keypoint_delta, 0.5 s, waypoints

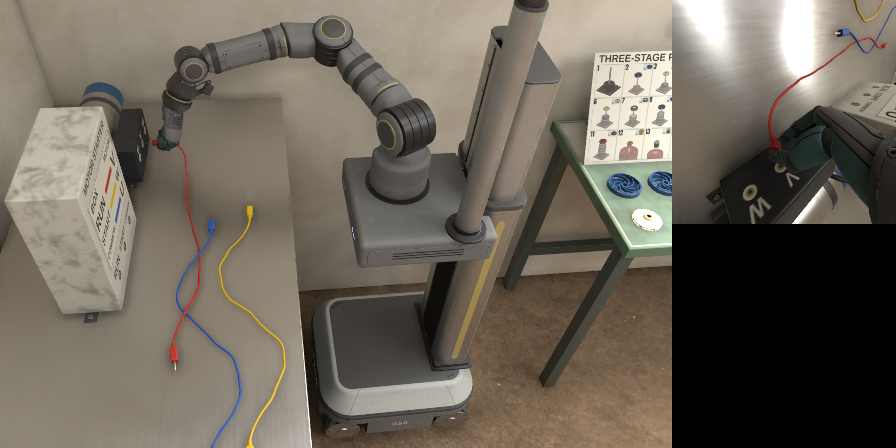R -380 887 1088, -63 71 33, 12 50 -86, 1, tips 14 30 104, 14 50 105, 5 38 52. Base. Camera 943, 3 73 69, 100 -4 0

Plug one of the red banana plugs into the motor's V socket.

R492500499499501497498497504t503521491i503477489m500499501
